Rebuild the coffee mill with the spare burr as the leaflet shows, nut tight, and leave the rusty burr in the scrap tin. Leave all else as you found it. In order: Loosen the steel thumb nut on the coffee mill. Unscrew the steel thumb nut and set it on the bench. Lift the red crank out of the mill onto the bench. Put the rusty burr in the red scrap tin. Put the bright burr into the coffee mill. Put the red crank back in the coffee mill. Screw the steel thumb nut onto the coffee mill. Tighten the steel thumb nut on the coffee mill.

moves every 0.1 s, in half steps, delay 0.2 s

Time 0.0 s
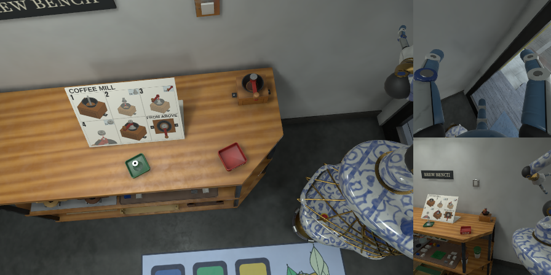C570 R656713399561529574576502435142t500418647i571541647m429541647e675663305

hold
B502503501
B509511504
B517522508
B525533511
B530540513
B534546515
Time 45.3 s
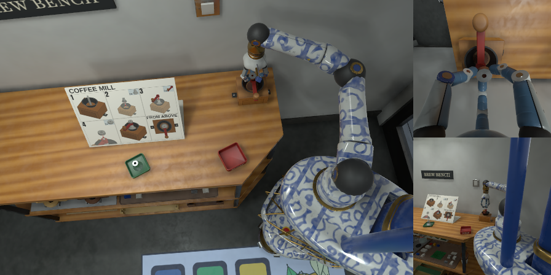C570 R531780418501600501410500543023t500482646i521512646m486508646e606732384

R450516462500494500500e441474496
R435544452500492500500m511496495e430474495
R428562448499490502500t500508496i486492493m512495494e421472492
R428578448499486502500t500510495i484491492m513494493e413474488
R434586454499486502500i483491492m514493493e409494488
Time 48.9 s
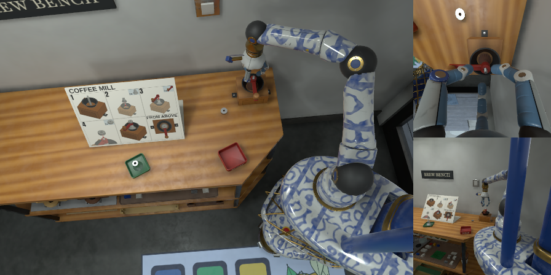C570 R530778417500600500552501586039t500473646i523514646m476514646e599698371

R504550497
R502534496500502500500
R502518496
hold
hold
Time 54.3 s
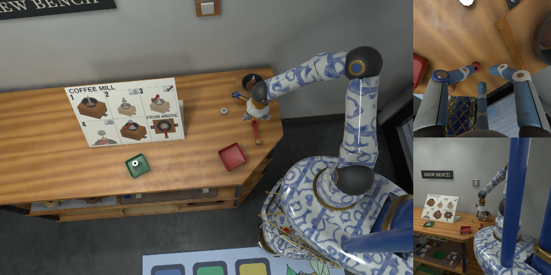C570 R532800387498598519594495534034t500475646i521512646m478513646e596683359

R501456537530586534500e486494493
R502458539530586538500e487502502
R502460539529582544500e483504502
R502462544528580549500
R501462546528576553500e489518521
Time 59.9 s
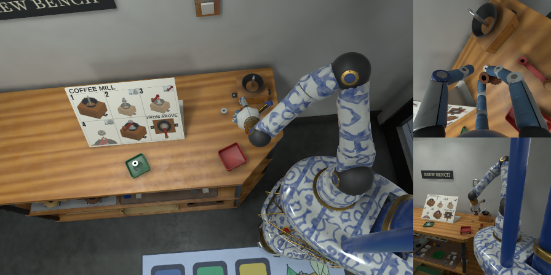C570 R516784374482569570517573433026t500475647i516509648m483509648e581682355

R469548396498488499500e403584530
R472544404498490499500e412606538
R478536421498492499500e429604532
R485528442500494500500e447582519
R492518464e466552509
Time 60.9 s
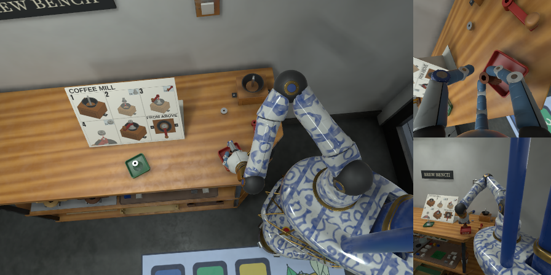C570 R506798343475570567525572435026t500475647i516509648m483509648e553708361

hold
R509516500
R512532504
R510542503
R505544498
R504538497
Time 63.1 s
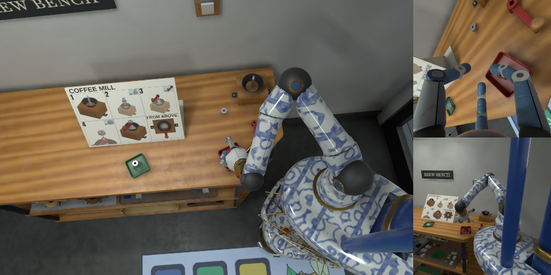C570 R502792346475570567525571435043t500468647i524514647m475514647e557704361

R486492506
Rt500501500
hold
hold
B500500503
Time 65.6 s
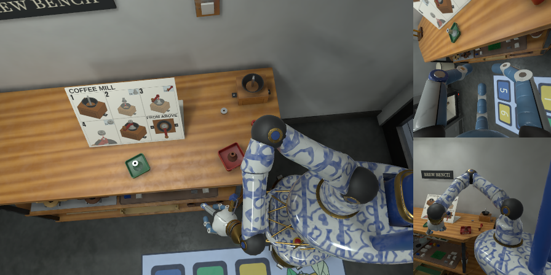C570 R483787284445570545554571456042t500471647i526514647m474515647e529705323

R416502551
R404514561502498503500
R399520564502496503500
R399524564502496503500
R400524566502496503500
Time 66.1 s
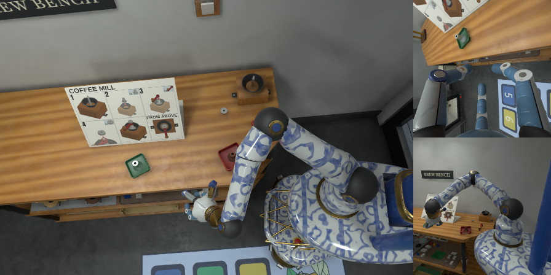C570 R462788298443569545554572457042t500471647i526514647m474515647e530709330

R399528564503494505500e505526530
R399530564e502530525
R400530563503496505500e498536520
R399530564503496505500e495540515
R402530562502496506500e493542511
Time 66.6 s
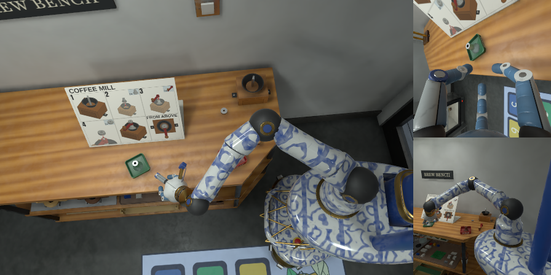C570 R436794316441567545554574460042t500471647i526514647m474515647e527719332

R408528556500496504500
R426524544502496503500
R445518533
R464512518
R478508509
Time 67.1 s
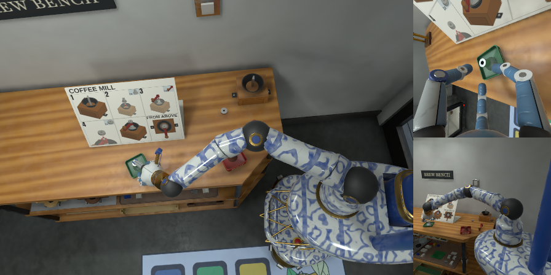C570 R415800330439565545553576462042t500471647i526514647m474515647e522732328

hold
R494504499
hold
hold
hold
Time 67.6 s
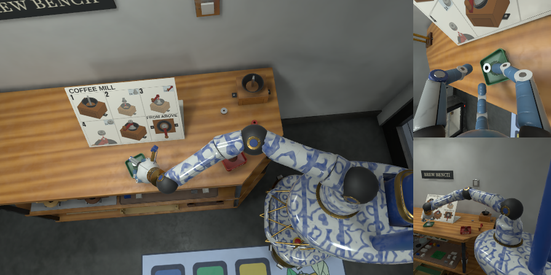C570 R412801332438565545553576462042t500471647i526514647m474515647e521734327

hold
R494504499
R492506498
R490506495
hold
R493504497
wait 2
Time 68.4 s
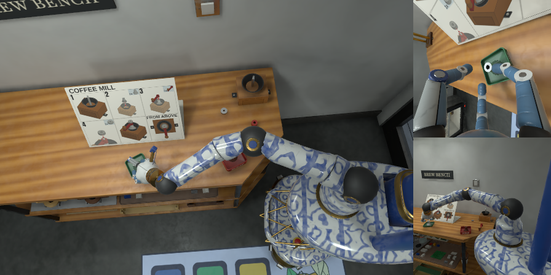C570 R411801331438565545553576462042t500471647i526514647m474515647e520735326

R500514504501496502500
R503524512501494502500
R490534518500492500500
R473536517500492500500
R471530514e500516504
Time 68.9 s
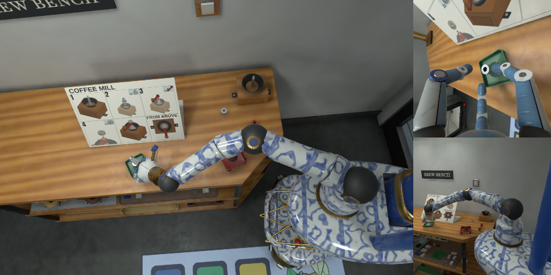C570 R411805334436564542553577465042t500471647i526514647m474515647e521737329

R478522509e502506503
R486512504e505500511
Re508492516
R494504499
hold
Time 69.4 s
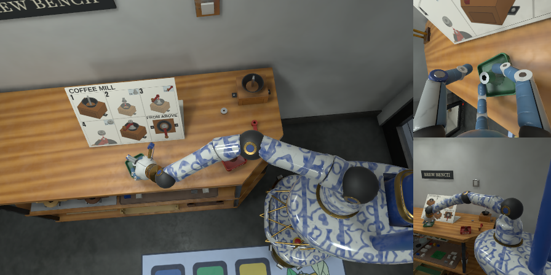C570 R407809336435564541554577466042t500471647i526514647m474515647e520742326

Ri496498501m504498501
hold
hold
Ri496498500m504497500
Ri495497500m505497500
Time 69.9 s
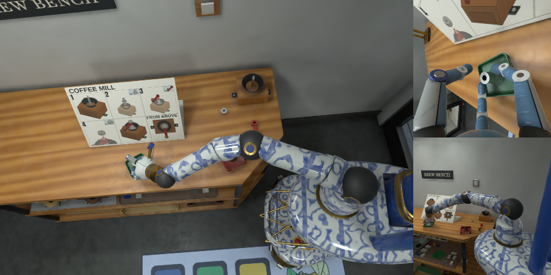C570 R407809336435564541554577466038t500471647i522513648m477513648e520742326

Ri495497500m505497500
Ri495497499m506497499
Ri495497499m505497499
Ri494497498m507496498
Ri493497498m508496497
Ri492497497m509496496
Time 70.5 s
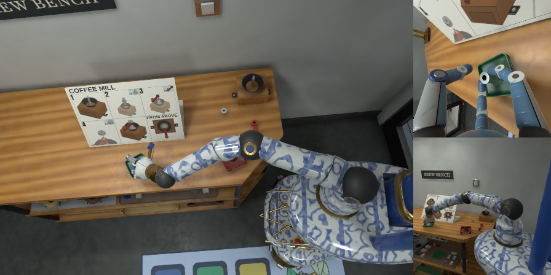C570 R407809336435564541554577466029t500471647i517509648m483509648e520742326

Ri491498496m509497496
Ri490499496m510498496
R497500499i489500496m510499496
R497484499i489501496m511500496
R502466499
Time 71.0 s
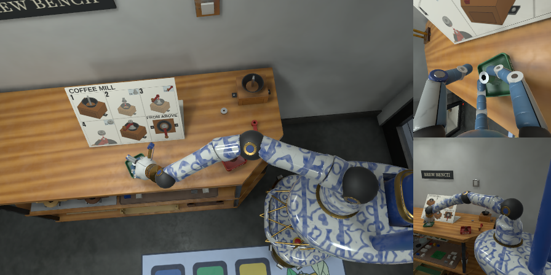C570 R407809336435564541554577466027t500471647i516508647m484508648e520741326

R527460497501498502500
R558462506503498505500
R586464524504498507500e567414588
R603466539505498508500
R613470551504498507500
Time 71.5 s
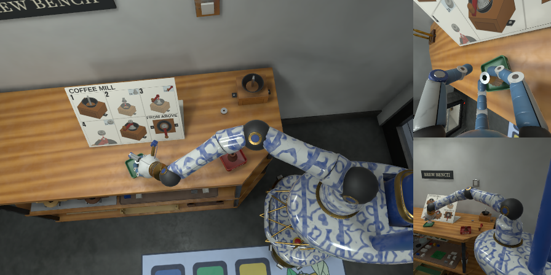C570 R416799337432561542552579468028t500471647i516511648m484509648e527728337

R612474557504498507500e603434584
R609476559506498506500
R608476562505498504500
R606476563502498503500e619454557
R607478565502498503500e628452549
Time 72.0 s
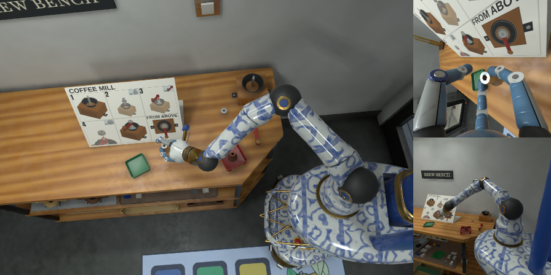C570 R445790352427553543546585474028t500471647i516511648m484509648e551712356

R606478566e633456538
R604478567500498500500e638458526
R606478570501498497500e642458514
R607476572500496496500e643458502
R602478571497496495500e640462489
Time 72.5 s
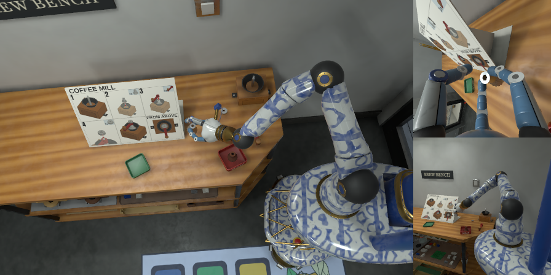C570 R474783370425550542544586476028t500471647i516511648m484509648e582700364

R603478572496496493500e633466477
R602476575495498492500e623468467
R600478576495498492500e610472461
R597478578494496490500
R598478580492496488500
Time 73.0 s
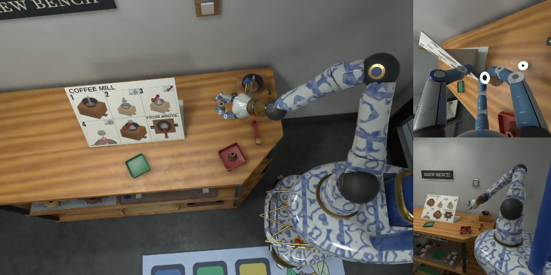C570 R502777390427556539550583475028t500471647i516511648m484509648e611690357

R594478580492496488500
R584480580494498490500
R565484572495498492500
R543488560497498492500
R519494538498500494500
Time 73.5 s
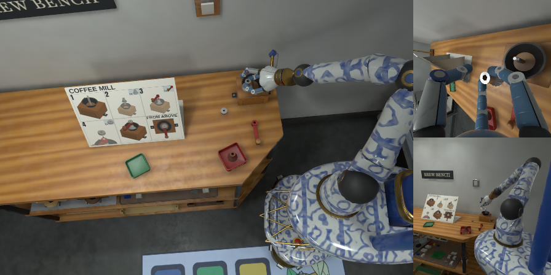C570 R527771412431565533558576472028t500471647i516511648m484509648e622684348

R503498519
R495500508
hold
hold
hold
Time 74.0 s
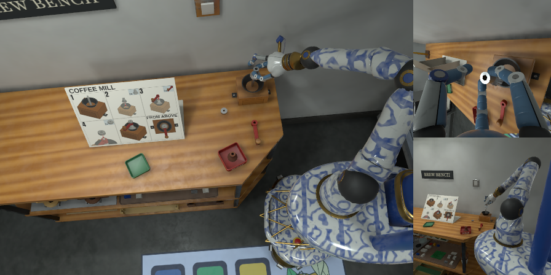C570 R531770420433567531561574472028t500471647i516511648m484509648e620684349

hold
hold
hold
R499500498
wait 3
R495502496502498499500
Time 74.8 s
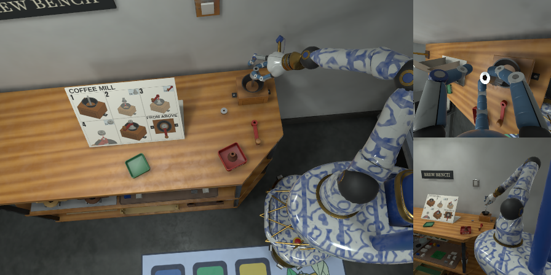C570 R531770420433567532561574472028t500471647i516511648m484509648e620684348

R491504496507496500500
R489506498510496501500
R492506498509496499500
R493508497
R495510496
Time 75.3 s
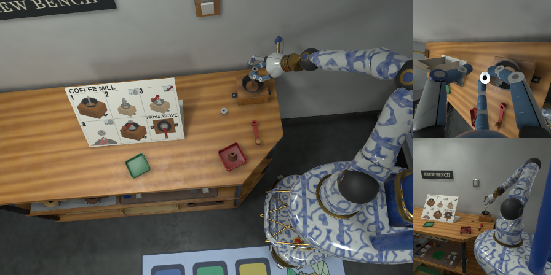C570 R530771420432566533562575477028t500471647i516511648m484509648e621686350

R498512497
R498512497
R498512497
R499510498
R499510498
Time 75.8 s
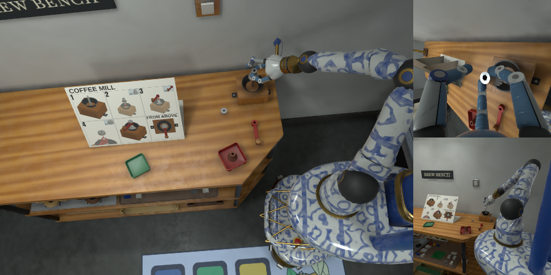C570 R530774420432566533562575478028t500471647i516511648m484509648e621687351

R496512498
R496512498
R498512497
R498512497
R498512497
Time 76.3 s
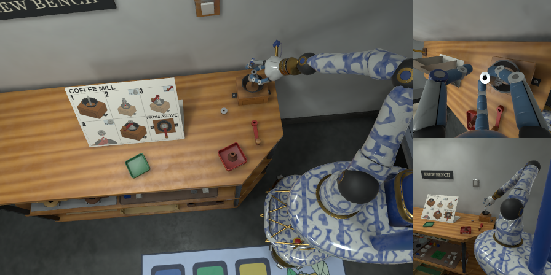C570 R530776420432566533562575478028t500471647i516511648m484509648e622689353

R499512498
R498510497
R496508498
hold
hold
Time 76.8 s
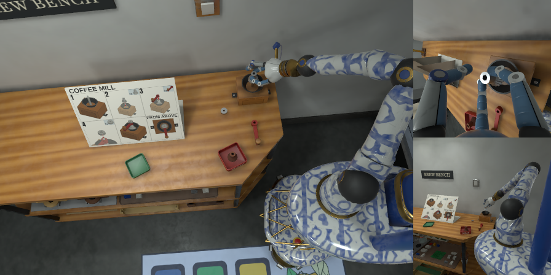C570 R530779420432566534562575478028t500471647i516511648m484509648e622691354

hold
R498522497
R498542497
R498552497
R498552497
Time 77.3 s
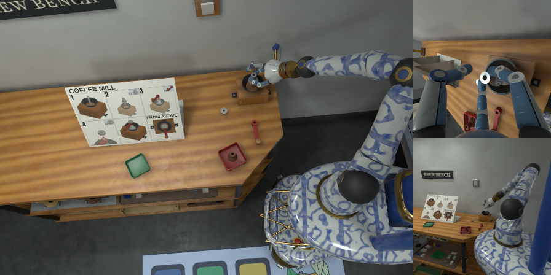C570 R530783420432566533562575478028t500471647i516511648m484509648e623694356

R496542498
R496526498
R498514497
hold
R496502498
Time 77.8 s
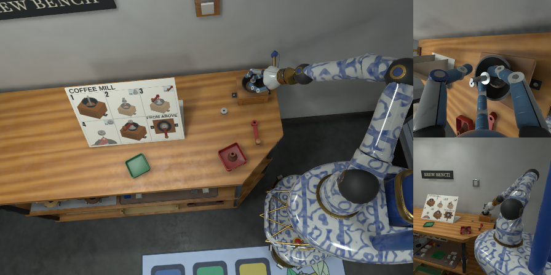C570 R530792420432566534562575478029t500471647i516511648m484509648e624700361

R496502498
Ri492499497m508499497
R496502498500498500500i497500499m503500499
Rt500499500i501500500m499500500
Rt500498500i501501500m499501500
R496498498t500499500m499501500
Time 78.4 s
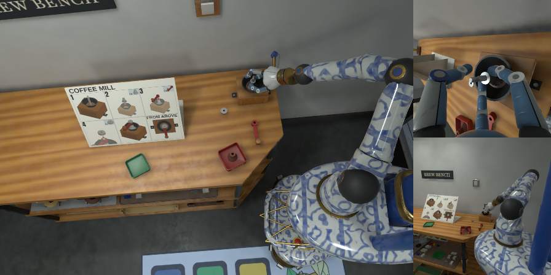C570 R530792420432566533562575478030t500471647i517511648m483510648e624701361

R496480498t500501500
R499458498502500499500t500503500
R499436498503498493500t500504500
R497428495506492487500t500504500i503501499m497501499
R497444476510484479500i504501499m496502499
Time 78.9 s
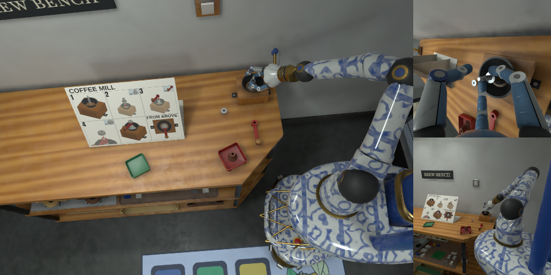C570 R530784420433566533564574479031t500472647i518512648m482510648e622693356

R498472456512476471500
R499504439514466458500t500501500i502500500
R496528427517456449500
R496540427515448445500e426476481
R498546430512444445500e438494496
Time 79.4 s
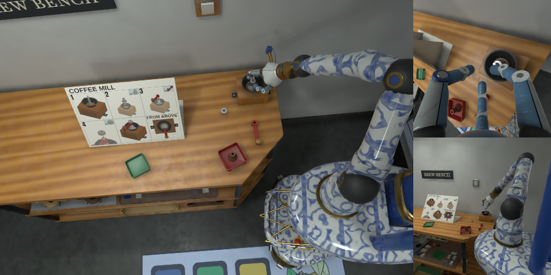C570 R530779407448581527585552508034t500475647i522513647m479512647e605676343

R499552434508444445500e455510515
R498556437505442445500e469526534
R497562440500440448500e482542554
R496566441496440453500e489558569
R495564451494450461500e496564571
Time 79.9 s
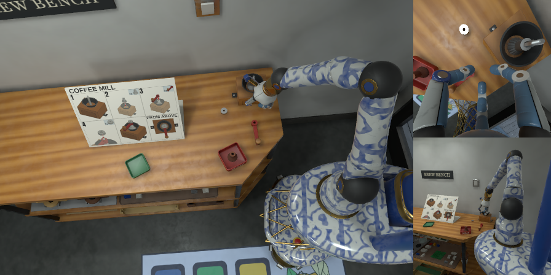C570 R531793390480597515582508557034t500476647i522513647m478512647e591677345

R496554467495466473500e503562564
R497540481496478483500e508550550
R496524490497490492500e512534530
R497512495498496497500e513520518
Re515512512
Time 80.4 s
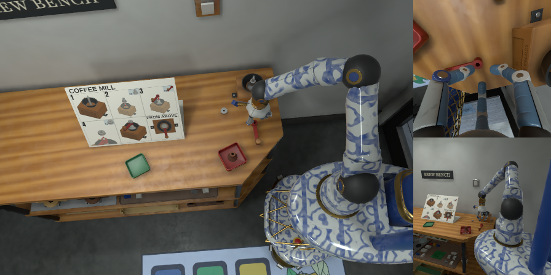C570 R532805382499600508562494578034t500476647i522513647m478512647e588689357

R498502497
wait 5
R499504498
hold
hold
hold
R496520493501498502500t500497500i502501500m498501500e515522519
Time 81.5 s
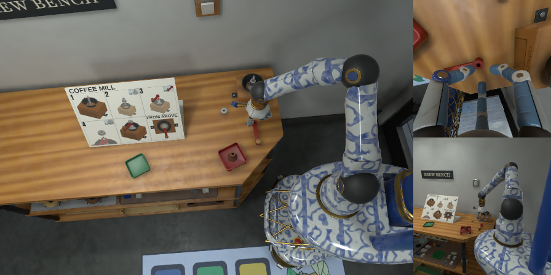C570 R532806382500600508561494579034t500476647i522513647m478512647e589690357

R495540492501496502500e518538531
R496552493503494501500e519548538
R497554495504496502500e521550537
R498542497501498502500e521542529
R499530498e519532523
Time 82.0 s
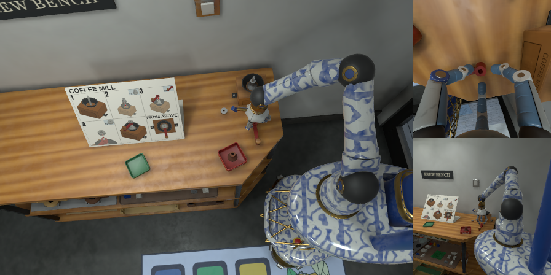C570 R531815381498600509559494581038t500473647i523514647m477513647e589697363

R499516498e519520514
hold
hold
R496502498
Rt500503500i497498500m503498500
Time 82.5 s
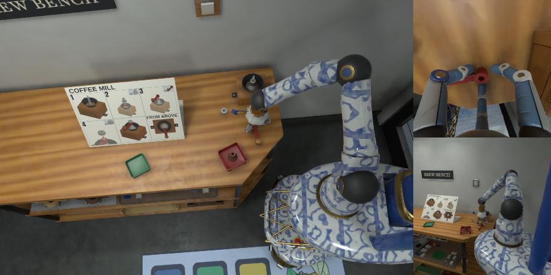C570 R531819381498600509559494581038t500473647i523514647m476513647e590701366

Rt500505500i495497500m505497500
Rt500505500m505497500
Rt500505500i495497500m505497500
Rt500505500i495497500m505497500
Rt500505500i495497500m505497500
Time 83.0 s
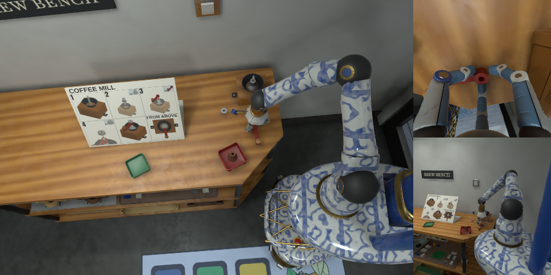C570 R531819381498600509559494581028t500478647i519511647m481511647e590701365

Rt500500499i495497500m501500500
Rt500499500m501499499
Rt500507497i492495496m510494495
Rt500513495i487493492m516491491
R498500497t500514495i487493492m517491492
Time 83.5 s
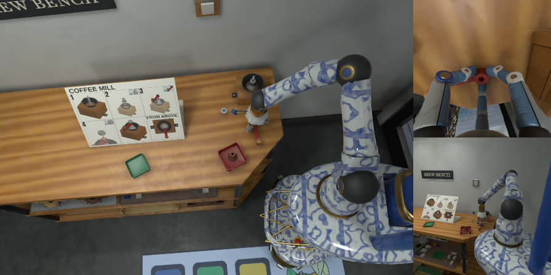C570 R531818381498600509559494581022t500479647i515508648m483510647e590701365

R498480497t500512495
R497456499m515490492
R499428510497500499500i487493493
R498406523494502499500t500512495m516489491
R496396543492502498500t500513494i485492492m518488490
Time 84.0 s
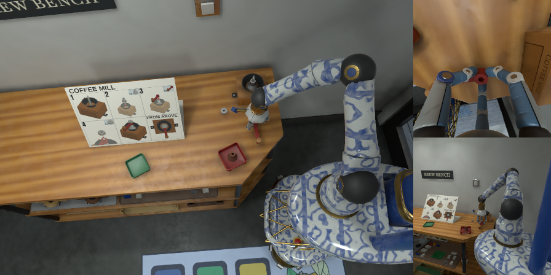C570 R531809382498600508559495581020t500481647i514508646m484510647e593696363

R495398560492502498500t500515493i484491490m520487488
R496408576491502496500t500516492i483490489m521487487
R495416589491502496500
R494434599491504496500i483491490
R498452601492504498500
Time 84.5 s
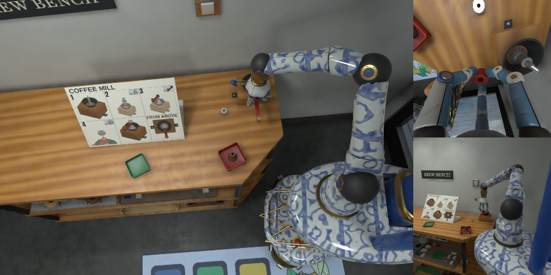C570 R531782400499600501560500580019t500481647i513508646m484509647e598694361

R498476587494502499500
R497500563
R496514535499500498500
R499518513
hold
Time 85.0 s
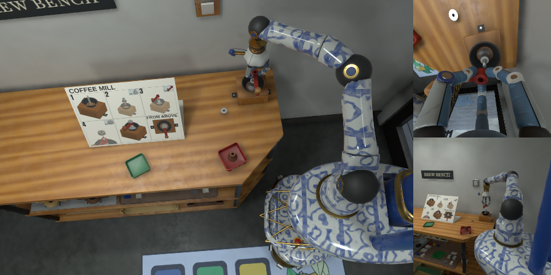C570 R530776419500600495561504579019t500482646i513508646m484509647e590704367

R499504498502500499500
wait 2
R498502497
hold
Ri484490490m521486487
R498502497
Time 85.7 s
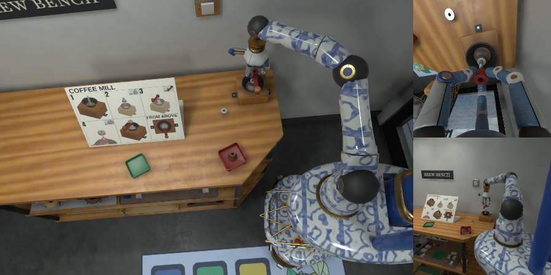C570 R530778420500600496561503579019t500481646i513508646m483509647e590705368

hold
R495506496498498497500
R494508494495498496500
R492510495495498496500
R495508496495498496500
R495510496498498497500t499516492i485491491
R495510496499498498500
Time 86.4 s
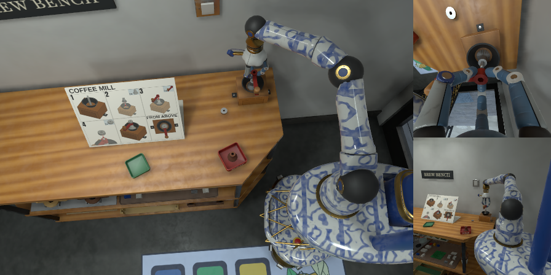C570 R530779420503600492560504580019t500481646i513508646m483509647e587708369

R498510497
R499512498
R498512497
R498512497
R498512497
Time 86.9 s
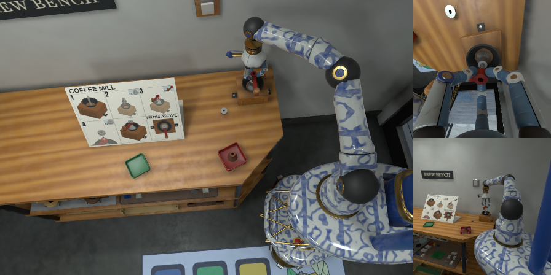C570 R529782420504600492559504580019t500481646i513508646m483509647e586709369

R498512497
R498510497
R498510497
R498512497
R498512497
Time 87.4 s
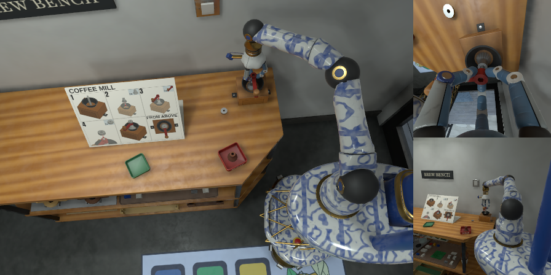C570 R529784420504600492559504580019t500481646i513508646m483509647e586710370

R498512497
R498512497
R498514497
R496512498
R496512498
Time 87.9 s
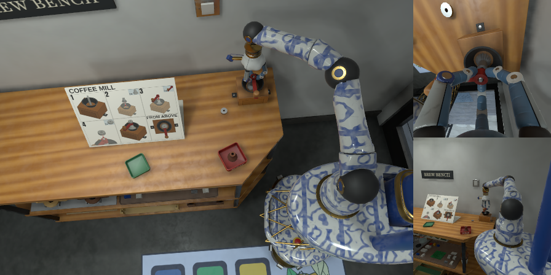C570 R530787420504600492559504580019t500482646i513508646m483509647e586711370

R496512498t499516492i486491492
R498512497
R498512497
hold
hold
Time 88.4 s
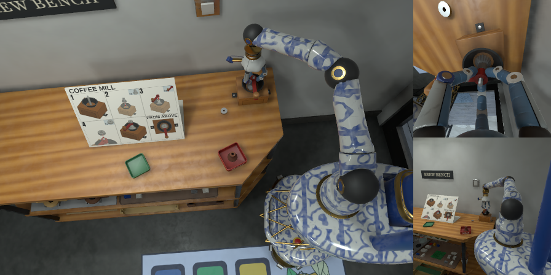C570 R530790420504600492559504580019t500482646i513508646m483509647e586712371

hold
Rt499508496i493495496m511492494
Rt500499500i499500500m501500500
Ri501500500m499500500
R496498498t500499500i501501500m499501500
R498480497t500498500i502501500m499501500
R497456495500496500500t500498500i502501500m499501499
